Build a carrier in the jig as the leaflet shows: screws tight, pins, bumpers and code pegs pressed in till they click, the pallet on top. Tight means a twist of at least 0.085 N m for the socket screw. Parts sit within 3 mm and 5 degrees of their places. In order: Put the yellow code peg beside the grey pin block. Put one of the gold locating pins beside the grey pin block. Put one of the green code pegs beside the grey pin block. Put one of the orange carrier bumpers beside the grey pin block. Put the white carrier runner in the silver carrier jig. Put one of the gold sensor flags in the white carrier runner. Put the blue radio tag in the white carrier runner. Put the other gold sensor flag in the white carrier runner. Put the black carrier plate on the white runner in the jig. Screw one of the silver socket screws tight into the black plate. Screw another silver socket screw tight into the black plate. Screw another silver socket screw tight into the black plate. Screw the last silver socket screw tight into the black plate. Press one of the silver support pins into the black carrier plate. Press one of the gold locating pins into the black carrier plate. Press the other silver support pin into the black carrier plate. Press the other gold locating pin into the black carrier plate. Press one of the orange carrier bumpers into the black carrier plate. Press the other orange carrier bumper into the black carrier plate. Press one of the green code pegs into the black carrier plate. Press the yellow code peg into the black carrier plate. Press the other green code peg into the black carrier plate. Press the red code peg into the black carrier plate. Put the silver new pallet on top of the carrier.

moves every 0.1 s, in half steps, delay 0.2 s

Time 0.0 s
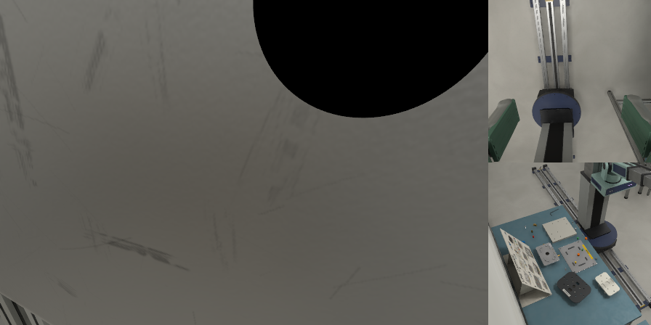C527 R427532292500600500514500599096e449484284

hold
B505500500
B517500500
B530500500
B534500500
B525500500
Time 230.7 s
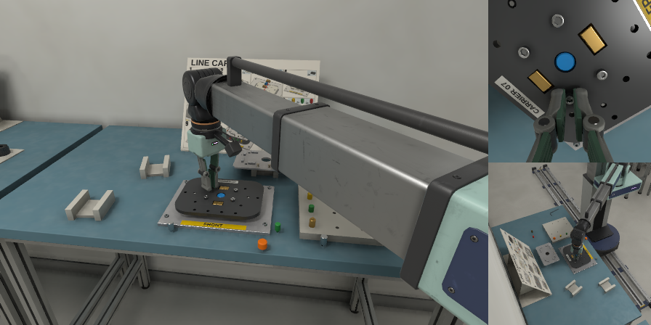C527 R481595410500600500427500431008e493538388

hold
R500504500500498500514
R500504500500496500509
R500506500500494500500
R500506500500486500500
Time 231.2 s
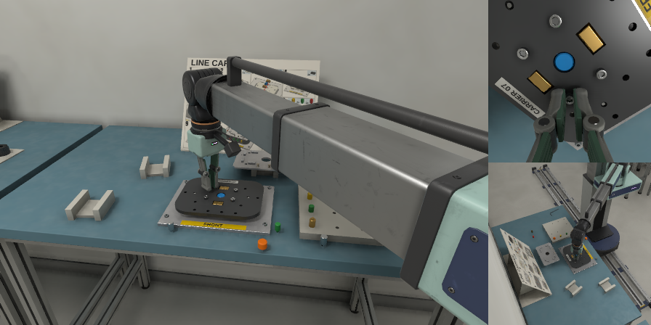C527 R481595410500600500426500433009e493538388

R501502498500450500500
R500502500500408500500
R500500500500374500500
R500500500500360500500
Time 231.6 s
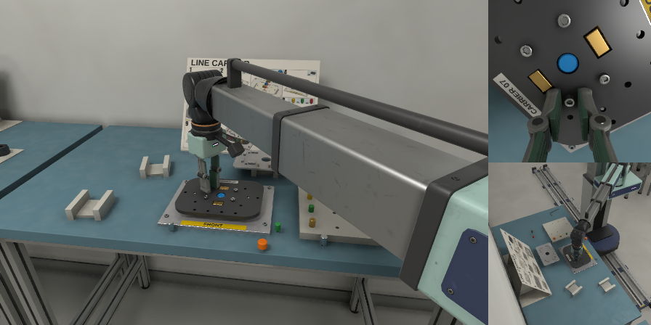C527 R481596409500600500432500426017e493539388

R500500500500356500500
R500500500500356500500
R500500500498356499500
R500500500498356499500
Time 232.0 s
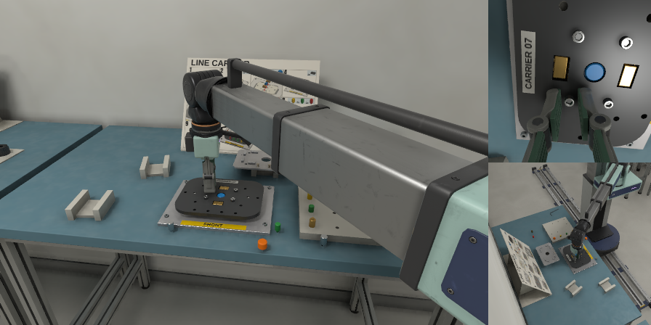C527 R481596409500600500511500401017e493539387

R500500500500356500500
R500500500500356500500
R500500500500356500500
R500500500500354500500
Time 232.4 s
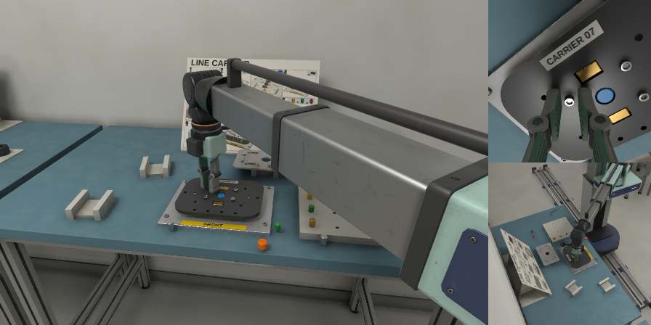C527 R481596409500600500581500441017e493539388

R500500500500354500500
R500500500500354500500
R500500500500356500500
R500500500500356500500
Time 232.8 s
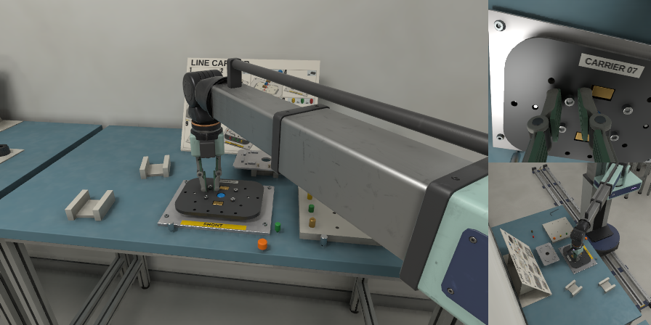C527 R481596409500600500598500521017e493539388

R500500500500356500500
R500500500500356500500
R500500500500356500500
R500500500500356500500
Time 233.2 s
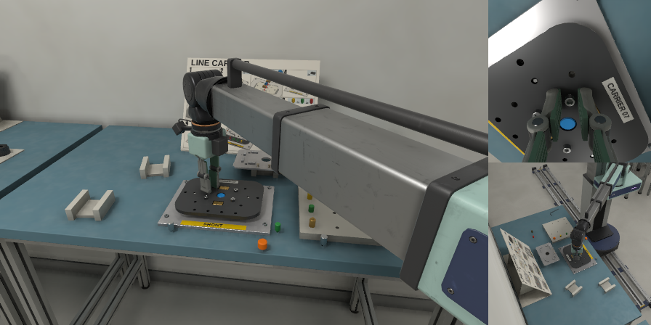C527 R481596409500600500551500586017e493539388

R500500500500354500500
R500500500500354500500
R500500500500354500500
R500502500500356500500
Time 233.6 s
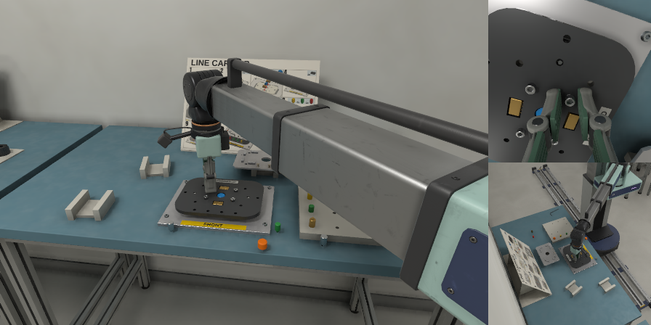C527 R481596409500600500481500598017e493539388

R500502500500356500500
R500500500500356500500
R500500500500356500500
R500500500500364500483
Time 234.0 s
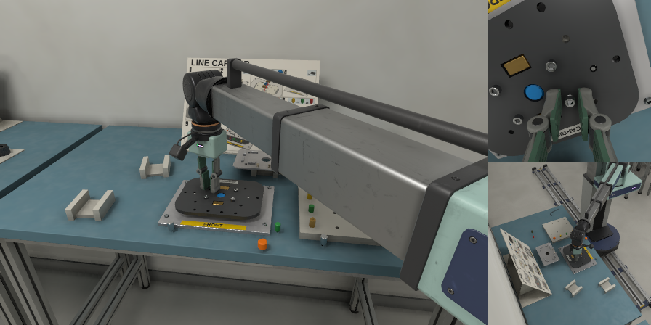C527 R481596409500600500409500542017e493539388

R500500500500404500500
R500500500500456500500
R500500500500530500500
R500500500500588500500
